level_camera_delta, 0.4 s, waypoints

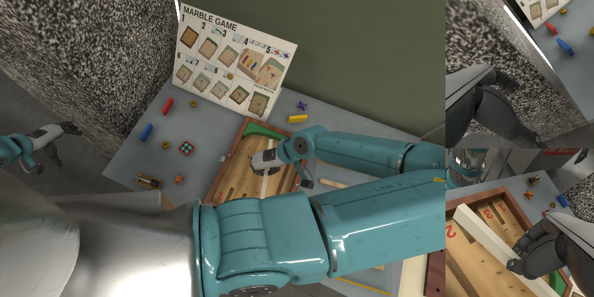R 140 691 220, 21 98 -2, -97 21 15, 7, tips 16 36 124, 21 57 125, 4 57 126. L -473 681 292, 0 100 0, -24 0 -97, 96, tips 15 12 123, 21 -106 124, 4 -106 125. Base. Camera 808, 1 92 40, 100 -1 0

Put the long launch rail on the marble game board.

R547532463500531497493t502519493i500488495m500492497 L500500500 B500500500
